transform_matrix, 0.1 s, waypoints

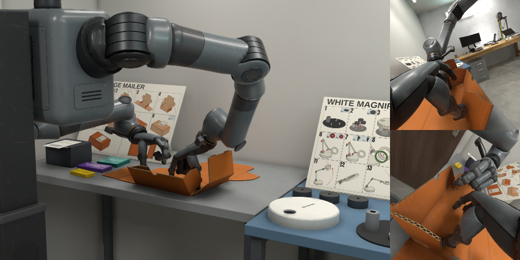R 507 -31 18, -1 1 -100, -2 100 1, 49, tips 17 2 124, 28 91 126, 6 43 75, -13 40 67. L 461 45 65, -28 -51 -81, -16 86 -49, 41, tips 17 -6 121, 27 -83 118, 6 -44 75, -13 -40 67. Base. Camera -765 -1060 494, 77 60 -19, 62 -79 1
right matrix: -1.000 -0.024 -0.010 0.507 -0.024 1.000 0.007 -0.031 0.010 0.008 -1.000 0.018; gripper: 0.049; thumb: 0.017 0.002 0.124; index: 0.028 0.091 0.126; middle: 0.006 0.043 0.075; ring: -0.013 0.040 0.067
left matrix: -0.946 -0.161 -0.283 0.461 0.008 0.857 -0.515 0.045 0.326 -0.489 -0.809 0.065; gripper: 0.041; thumb: 0.017 -0.006 0.121; index: 0.027 -0.083 0.118; middle: 0.006 -0.044 0.075; ring: -0.013 -0.040 0.067
base: 0.000 0.000 0.000

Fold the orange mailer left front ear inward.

right matrix: -1.000 -0.028 -0.003 0.506 -0.028 1.000 0.009 -0.032 0.003 0.009 -1.000 0.001; gripper: 0.035; thumb: 0.018 0.020 0.124; index: 0.027 0.074 0.125; middle: 0.006 0.043 0.073; ring: -0.013 0.040 0.064
left matrix: -0.962 -0.173 -0.211 0.465 -0.042 0.857 -0.513 0.055 0.270 -0.485 -0.832 0.081; gripper: 0.026; thumb: 0.017 -0.017 0.108; index: 0.026 -0.073 0.109; ring: -0.013 -0.040 0.066
base: 0.000 0.000 0.001
